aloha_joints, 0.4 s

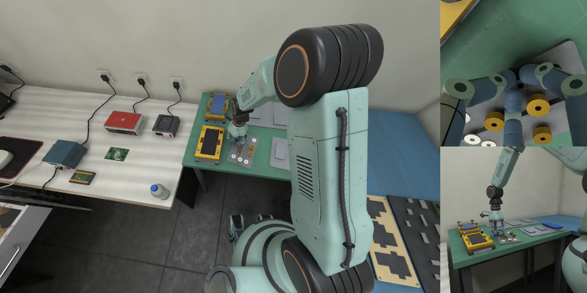R joints -15 34 107 -4 31 99, 447 125 841, 0 0 -100, 15 -99 0, 9, tips 0 -6 146, 14 7 146, -14 7 146. Torso joints 271. Base. Camera 39 210 1503, 49 0 -87, -1 -100 0
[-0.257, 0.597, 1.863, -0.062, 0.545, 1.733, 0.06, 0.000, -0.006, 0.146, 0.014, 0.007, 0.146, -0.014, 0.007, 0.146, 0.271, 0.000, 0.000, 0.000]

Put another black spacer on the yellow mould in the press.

[-0.257, 0.583, 1.866, -0.061, 0.556, 1.732, 0.00, 0.000, -0.004, 0.145, 0.009, 0.005, 0.145, -0.008, 0.005, 0.145, 0.271, 0.000, 0.000, 0.000]
